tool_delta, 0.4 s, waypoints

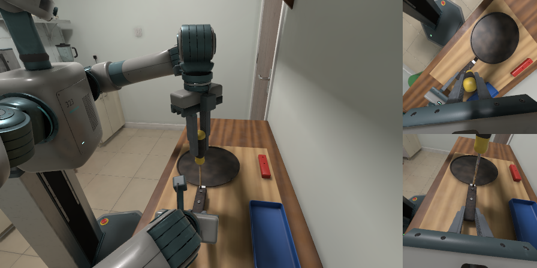R -23 455 346, 10 71 70, 99 0 -15, 29. L -12 285 431, 0 100 0, 72 0 70, 29. Base. Camera 505, -1 49 87, 100 2 0

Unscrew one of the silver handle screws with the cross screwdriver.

R500500500500499500471 L500501514500500497471 B500500500
